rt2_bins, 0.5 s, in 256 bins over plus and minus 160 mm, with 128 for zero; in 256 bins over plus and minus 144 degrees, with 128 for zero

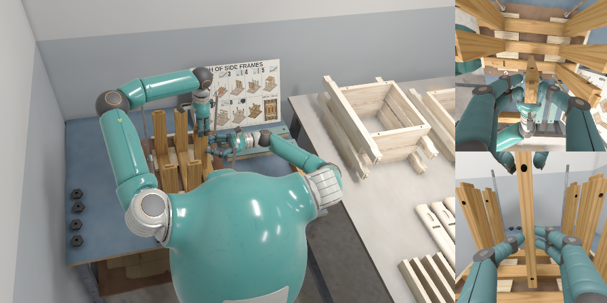R 447 -20 205, -1 100 0, 100 1 0, 13, tips 0 -18 145, 12 12 147, -12 12 146. L 443 11 320, 1 -1 -100, 100 3 1, 25, tips 0 22 146, 12 -21 147, -12 -20 147. Base. Camera -523 226 1360, 62 -21 -76, -25 -97 7

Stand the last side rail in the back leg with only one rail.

0 128 129 128 128 128 128 255 128 128 128 128 128 128 128 128 128 128 128 126 128 128 128 253 128 127 127 128 135 128 128 130 128 128 128 128
